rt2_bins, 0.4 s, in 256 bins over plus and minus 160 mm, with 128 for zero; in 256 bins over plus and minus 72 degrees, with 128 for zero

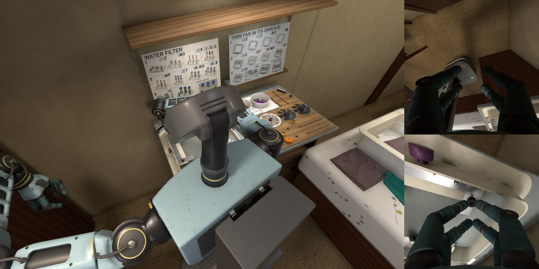R 567 -122 71, 3 -23 -97, 99 12 0, 10, tips 18 -13 131, 19 13 131, -19 9 129, -19 -6 129. L 453 445 178, -9 -15 -98, 86 -50 0, 33, tips 18 25 131, 19 -25 131, -19 -25 131, -19 25 131. Base. Camera -153 162 828, 59 -38 -72, -59 -81 -6

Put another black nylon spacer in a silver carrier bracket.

0 128 128 120 128 128 128 255 128 128 128 128 128 128 128 128 128 128 128 128 128 128 128 128 128 128 181 128 128 128 128 128 128 128 128 128 128 128 128 128 128 128
